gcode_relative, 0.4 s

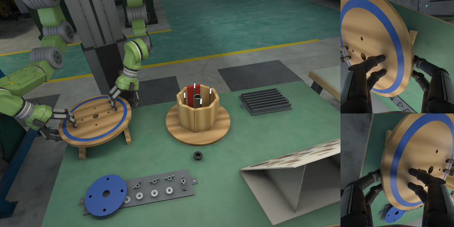R 496 -285 125, -5 47 -88, -9 88 48, 55, tips 18 -39 147, 18 33 146, -18 32 146, -18 -36 147. L 472 -53 123, 5 -48 -88, -9 87 -48, 56, tips 18 38 147, 18 -33 146, -18 -33 146, -18 36 147. Base. Camera 1162 -80 660, -68 25 -68, 42 90 -9

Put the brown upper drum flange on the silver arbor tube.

T1 G91 G1 X0.3 Y-0.6 Z25.6 A0.0 B0.0 C0.0 S40.6
T2 G91 G1 X0.0 Y0.2 Z25.6 A0.0 B0.0 C0.0 S41.1
T2 M100 (thumb) 0.0 1.0 0.0
T2 M100 (index) 0.0 -1.0 0.0
T2 M100 (middle) 0.0 -1.1 0.1
T2 M100 (ring) 0.0 1.1 0.2
